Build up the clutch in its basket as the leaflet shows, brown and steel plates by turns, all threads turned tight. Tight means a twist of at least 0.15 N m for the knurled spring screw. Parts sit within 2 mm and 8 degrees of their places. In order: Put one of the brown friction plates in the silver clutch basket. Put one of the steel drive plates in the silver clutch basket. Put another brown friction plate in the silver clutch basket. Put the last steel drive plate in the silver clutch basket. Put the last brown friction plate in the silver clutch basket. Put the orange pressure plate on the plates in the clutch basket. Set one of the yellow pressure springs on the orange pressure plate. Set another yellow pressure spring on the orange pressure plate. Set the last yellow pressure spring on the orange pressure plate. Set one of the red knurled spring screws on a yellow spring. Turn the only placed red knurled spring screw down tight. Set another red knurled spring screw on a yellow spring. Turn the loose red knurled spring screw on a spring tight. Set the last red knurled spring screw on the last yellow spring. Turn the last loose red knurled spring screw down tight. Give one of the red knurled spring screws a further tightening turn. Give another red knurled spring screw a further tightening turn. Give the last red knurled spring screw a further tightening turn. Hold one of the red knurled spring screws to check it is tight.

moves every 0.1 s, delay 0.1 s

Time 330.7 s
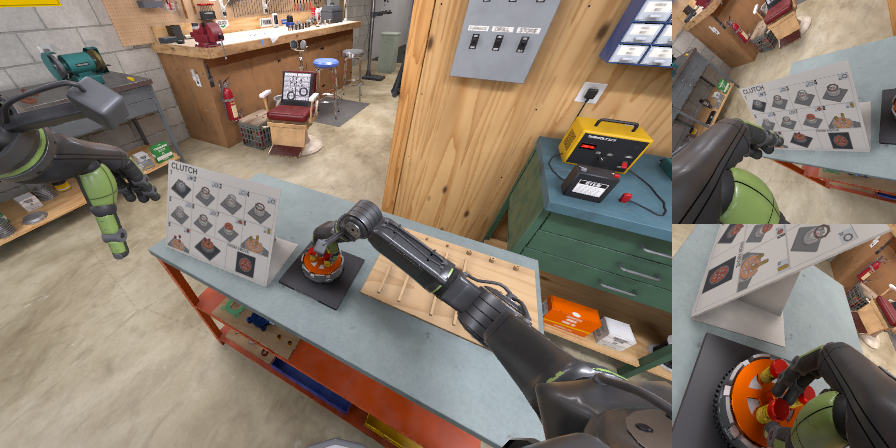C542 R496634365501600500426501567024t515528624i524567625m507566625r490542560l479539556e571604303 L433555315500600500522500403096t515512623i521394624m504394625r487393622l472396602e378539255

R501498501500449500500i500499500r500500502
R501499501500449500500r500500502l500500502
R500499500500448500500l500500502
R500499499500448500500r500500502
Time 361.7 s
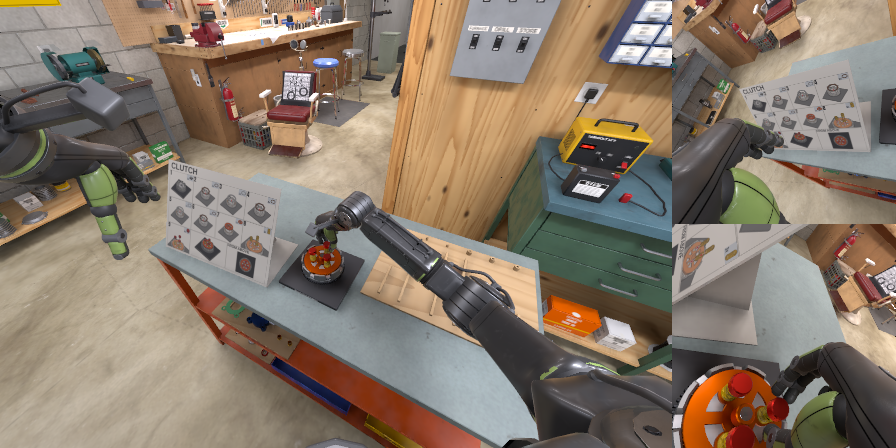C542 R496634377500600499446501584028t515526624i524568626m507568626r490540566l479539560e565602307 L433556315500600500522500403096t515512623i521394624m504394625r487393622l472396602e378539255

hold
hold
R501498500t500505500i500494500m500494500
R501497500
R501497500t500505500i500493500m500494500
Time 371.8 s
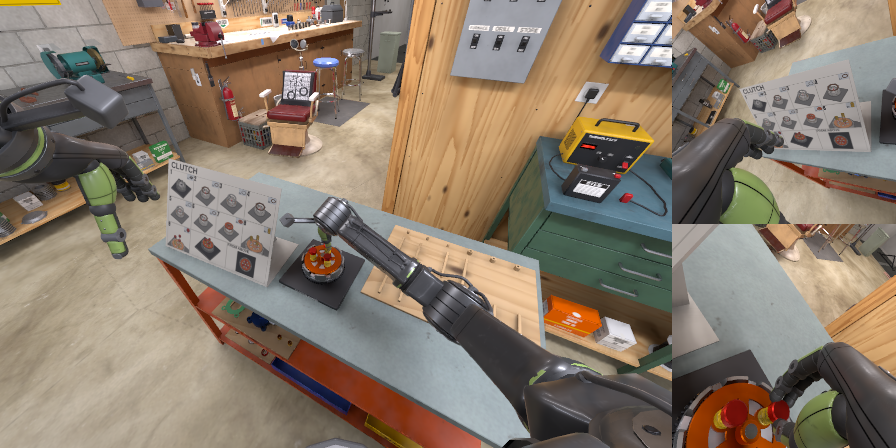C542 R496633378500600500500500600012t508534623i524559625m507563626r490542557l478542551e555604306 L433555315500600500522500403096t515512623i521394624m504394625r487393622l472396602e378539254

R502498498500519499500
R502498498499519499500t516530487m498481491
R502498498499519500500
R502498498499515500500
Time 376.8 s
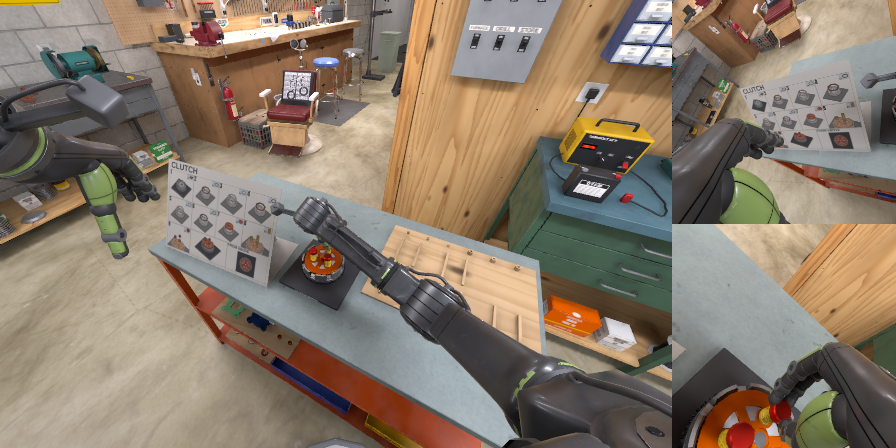C542 R495633378500600500538500593009t503536622i524556624m506564626r490543556l478542551e545602306 L433555315500600500522500403096t515512623i521394624m504394625r487393622l472396602e379539254

Rt526529486m499478489
R505498498499502500500
Rt509516495i498494498m500487495
R506499498t487498500i501500500m501499500
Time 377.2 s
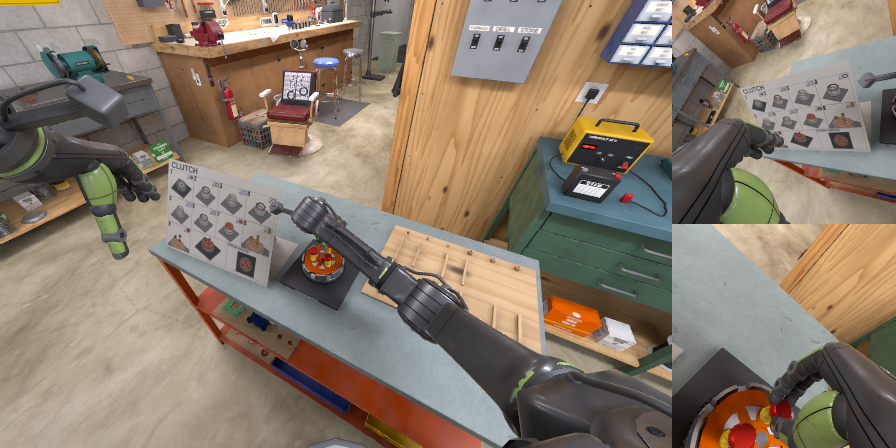C542 R495633378500600500539500592008t519538623i524556624m505565626r490543556l478542551e544602306 L433555315500600500522500403096t515512623i521394624m504394625r487393622l472396602e379539254

Rt480486504i501502500m501504500
Rt480484503i501504500m500506500
Rt487478503i500508500m500507499r500499502l500499501
Rt486479502i500508501m501506499r500497503l500499504
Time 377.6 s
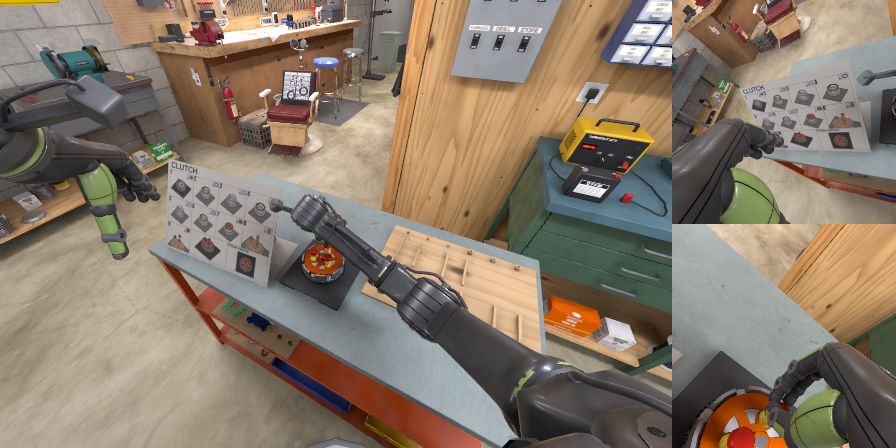C542 R495632378499600500540500592006t521541621i524559624m506567626r490543556l478542551e544602306 L433555315500600500522500403096t515512623i521394624m504394625r487393622l472396602e379539254

Rt496485502i500507501m501501500r500498506l500499503
Rt502497501i499505501m500498500r500499504l501499506
R500496500500499500500t506503501i499502501m500497500l501499504
R500488499500497500500t506505500i499500500r500500502l501499504
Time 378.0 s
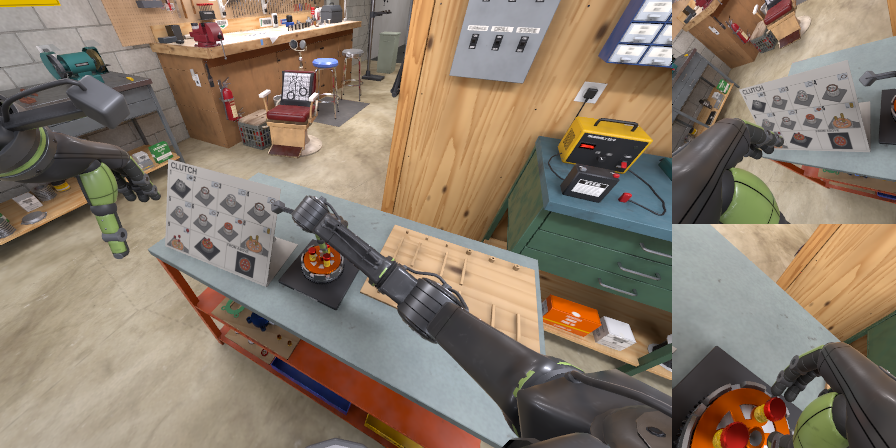C542 R496633378500600499541501591033t509521624i524568625m506570626r490541561l478540555e544602306 L433555315500600500522500403096t515512623i521394624m504394625r487393622l472396602e378539255

R500484499500493500500l500500502
R499486498500487500500r500500502e512496504
R498492497501483500500m500499500r500500502l500500501
R496496495501482501500
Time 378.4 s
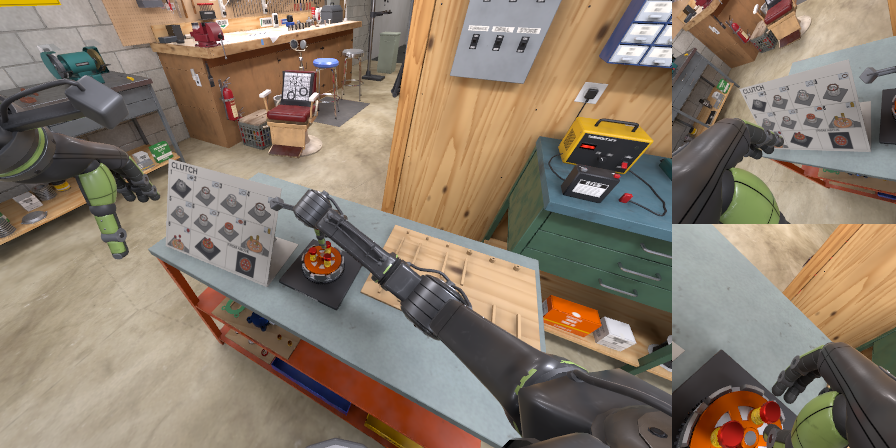C542 R495629378500600499531501595028t514526624i524568625m506569626r490541563l479539559e547601308 L433555315500600500522500403096t515512623i521394624m504394625r487393622l472396602e378539255

R493498493500481501500r500500502
R492498493500481500500
R492499493500482500500
R492499493500482500500
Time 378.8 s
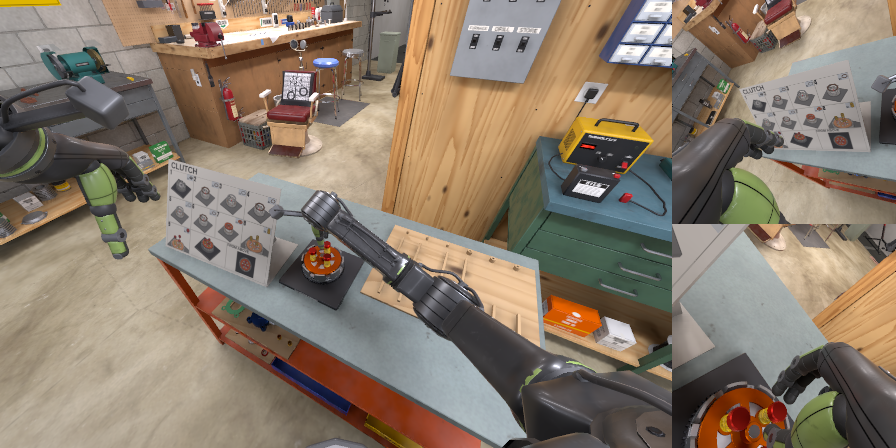C542 R492628375500600500503500600027t515526624i524568625m506568626r490540565l479539560e552602307 L433555315500600500522500403096t515512623i521394624m504394625r487393622l472396602e378539255

R492499494500481500500
R493499494500481501500
R493499493500482501500
R493499494500482501500
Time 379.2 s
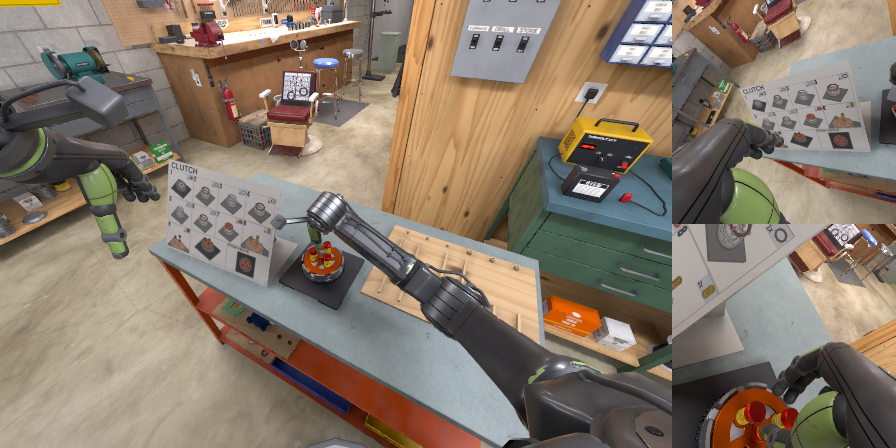C542 R488628373501600500475501597027t515526624i524568625m506568626r490540566l479539560e555602307 L433555315500600500522500403096t515512623i521394624m504394625r487393622l472396602e378539255

R495502495500482500500
R498506497500484500500
R500510499500488500500
R501512499
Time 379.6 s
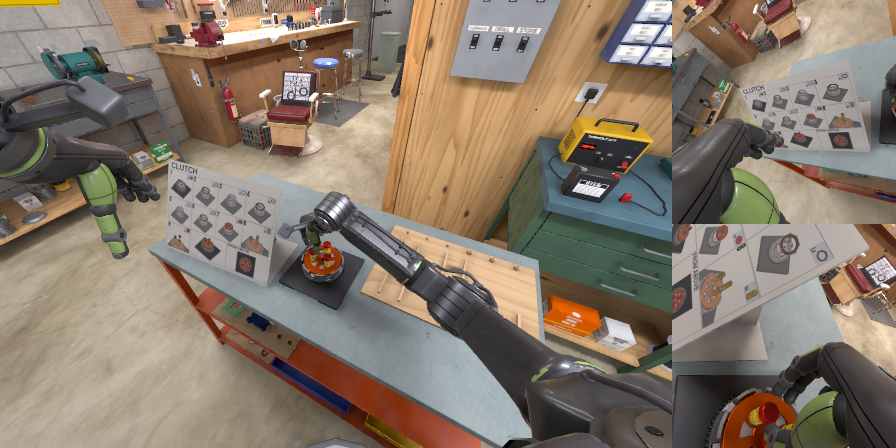C542 R486630371501600499451501587027t515526624i524568625m506568626r490540566l479539560e558602307 L433555315500600500522500403096t515512623i521394624m504394625r487393622l472396602e378539255

R501510499
hold
hold
hold
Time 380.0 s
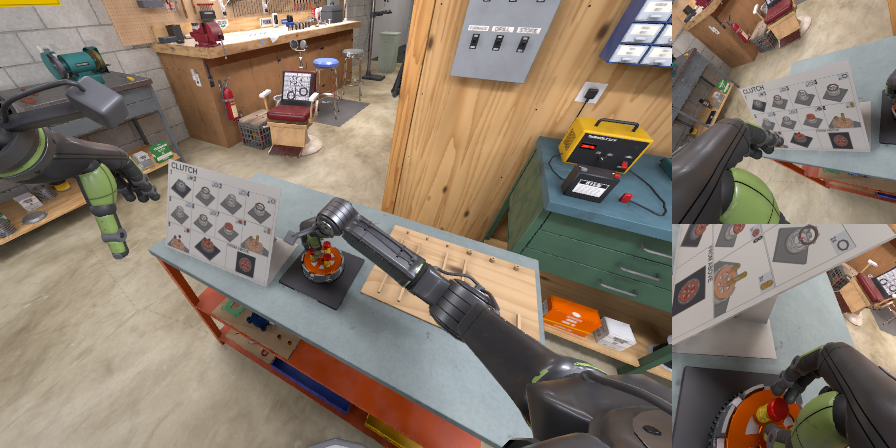C542 R486634371501600499447501585027t515526624i524568625m506568626r490540566l479539560e559603306 L433555315500600500522500403096t515512623i521394624m504394625r487393622l472396602e378539255

R501499499
Rt500504500i500495500m500494500
R502499500
Rt500504500i500495500m500494500
R502498500t500504500i500495500m500500499
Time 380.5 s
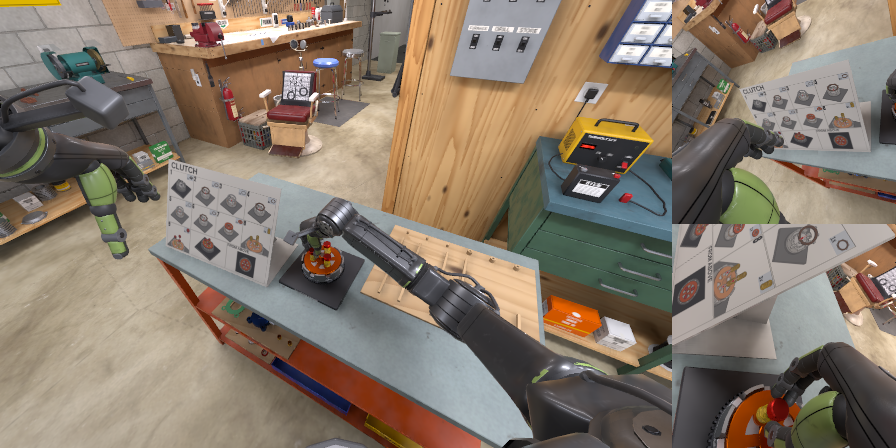C542 R486634371501600499447501585020t515529624i524564626m506564626r490540566l479539560e559603306 L433555315500600500522500403096t515512623i521394624m504394625r487393622l472396602e378539255

R501498499500501500500i500499500
R501499499500508501500t500503500
R501499499500515501500t501504499i499495499m500497499
R501499499500518500500t502515495i498489497m500491497r500500498l500500498
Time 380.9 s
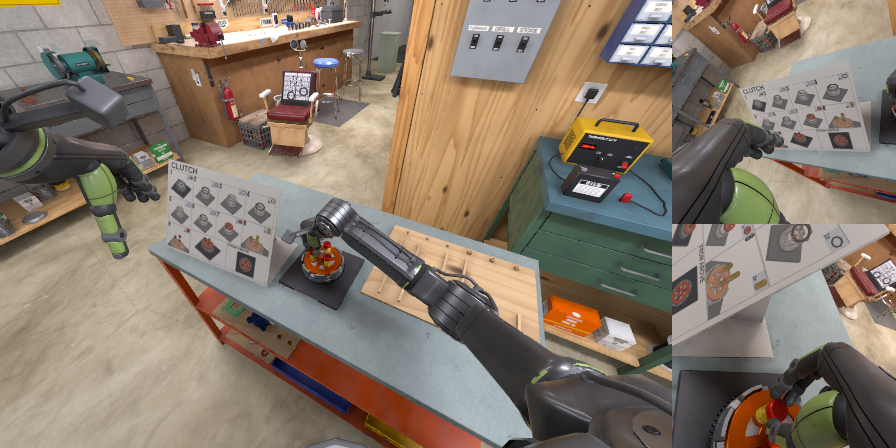C542 R486634371500600499454501589018t514532624i524564626m506565625r490540566l479539560e558603306 L433555315500600500522500403096t515512623i521394624m504394625r487393622l472396602e378539255

R501499499500518499500t504526489i497483494m499485494r500500497e489500500
R501499499500519500500t504526489l501500497
R502499499500519500500t505521492i498487495m499488495r500500497
R502499499500519500500t506524491i498486495m500487495r500500497l501501497
